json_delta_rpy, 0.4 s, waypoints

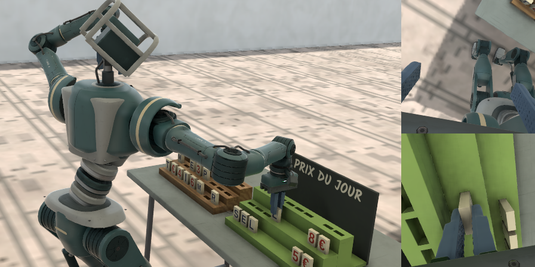R 289 -502 108, 0 1 -100, -95 31 0, 11. L 268 278 434, 1 0 -100, 0 -100 0, 110. Base. Camera -1053 -1325 846, 72 62 -31, 66 -75 4

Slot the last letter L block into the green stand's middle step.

{"right": {"position": {"x": -0.5, "y": 0.3, "z": -0.4}, "rotation": {"roll": 0.3, "pitch": 0.5, "yaw": 0.0}, "grip": 0.22}, "left": {"position": {"x": 0.0, "y": -0.1, "z": 0.0}}, "base": {"forward": -0.1, "left": 0.1, "turn_left": 0.0}}
